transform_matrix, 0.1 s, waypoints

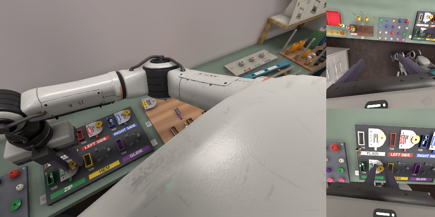R 428 44 34, -1 0 -100, -32 -95 0, 29. L 357 421 304, 0 0 -100, 0 -100 0, 128. Base. Head -42 52. Camera 126 -50 510, 46 -41 -79, -67 -74 0
right matrix: 0.948 -0.317 -0.005 0.428 -0.317 -0.948 0.001 0.044 -0.005 0.001 -1.000 0.034; gripper: 0.029
left matrix: 1.000 0.002 0.001 0.357 0.002 -1.000 0.000 0.421 0.001 0.000 -1.000 0.304; gripper: 0.128
base: 0.000 0.000 0.000
head: -0.735 0.909

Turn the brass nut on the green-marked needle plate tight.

right matrix: 0.980 0.199 -0.014 0.428 0.199 -0.980 0.002 0.044 -0.013 -0.005 -1.000 0.035
base: 0.000 0.000 -0.001
head: -0.732 0.909
